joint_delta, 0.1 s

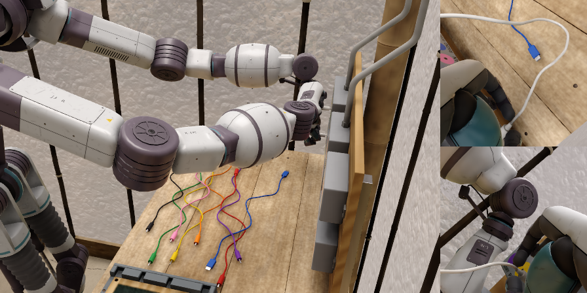R joints 77 17 -82 61 -16 18 70, 889 177 260, 48 56 -67, 14 71 69, 7, tips 25 39 133, 26 77 135, 9 54 82. L joints 66 19 -37 44 55 -77 -108, 913 271 110, 47 30 -83, 23 86 45, 7, tips 25 -38 134, 27 -76 135, 9 -55 82. Torso joints 568. Base. Camera 602 -1046 872, -1 85 -52, 100 2 0

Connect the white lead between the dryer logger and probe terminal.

R499501501501500502499499t499500500i500500500m500500510 L494504503511503503496499t500499500i499499500m500501508
